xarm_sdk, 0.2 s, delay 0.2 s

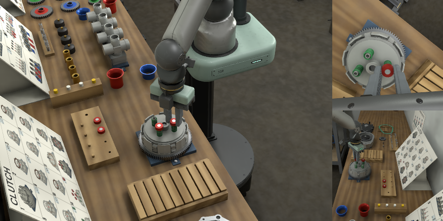R 395 -293 109, 0 0 -100, 76 65 0, 21. Base. Camera 1284 -608 1024, -69 23 -68, 36 93 -5
arm.set_servo_cartesian([395.2, -292.9, 108.8, 179.9, 0.0, 130.4])
arm.set_gripper_position(160)
base.move(0.0, 0.0, 0.0)

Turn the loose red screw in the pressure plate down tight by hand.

arm.set_servo_cartesian([395.1, -292.9, 108.1, 180.2, -0.1, 144.1])
arm.set_gripper_position(237)
base.move(0.2, 0.0, 0.0)
